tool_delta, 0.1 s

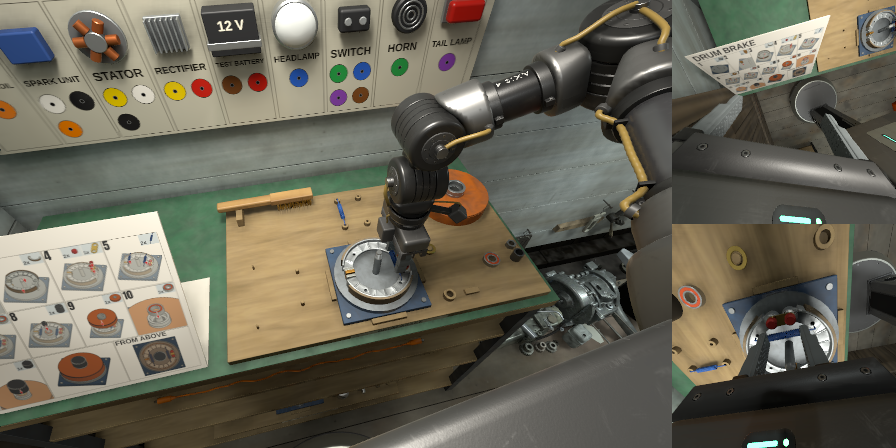R 120 542 365, -1 100 0, 21 0 -98, 43. L -426 133 123, 9 97 20, 96 -4 -26, 110. Base. Head -18 50. Camera 630, 0 77 64, 100 0 0

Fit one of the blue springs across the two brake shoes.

R500500502500500500490 L500500500 B500500500
